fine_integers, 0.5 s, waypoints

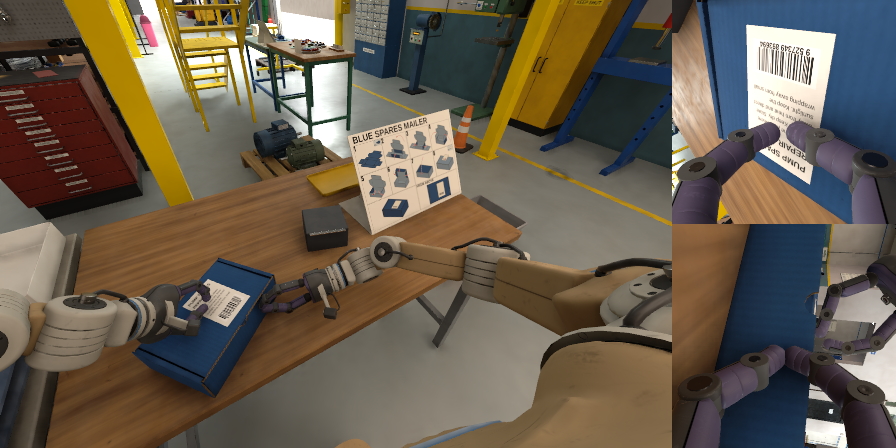R 444 -79 57, 19 97 -17, 4 17 98, 0, tips 0 -7 145, 0 7 146. L 490 32 95, 46 -46 -76, -53 55 -65, 4, tips 0 10 145, 0 -10 146. Base. Head -31 41. Camera 92 -44 578, 64 -39 -66, -51 -86 0
44372,-7868,5723,2258,23073,19351,0,0,-661,14542,0,694,14607,48955,3225,9506,-10183,25229,-9298,368,0,986,14535,0,-1042,14627,0,0,0,-5398,7204

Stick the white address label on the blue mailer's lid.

43749,-8610,6049,2263,23067,19358,232,0,-1361,14642,0,1293,14706,44366,-336,9729,-10191,25363,-9224,1966,0,2537,15024,0,-1072,14614,-5,8,-4,-5392,7206
